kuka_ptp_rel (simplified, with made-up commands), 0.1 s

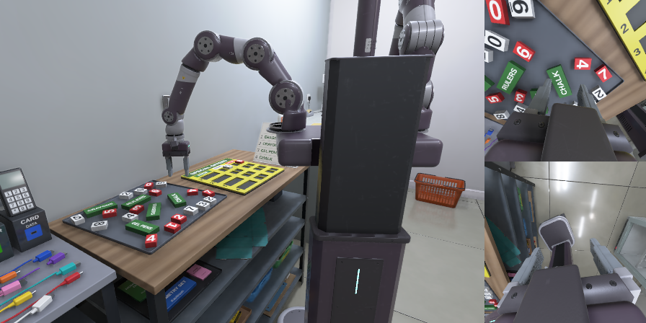R joints 10 -6 29 129 0 28 2, 292 -230 240, 0 0 -100, -21 -98 0, 94. L joints 82 35 32 85 1 28 -78, 122 594 110, 1 0 -100, 9 -100 0, 53. Torso joints 824. Base. Camera -842 252 457, 95 9 -30, 9 -100 -2

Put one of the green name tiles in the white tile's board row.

L: PTP_REL {A1 3.32, A2 1.80, A3 -0.82, A4 -2.09, A5 0.10, A6 1.11, A7 -1.31}
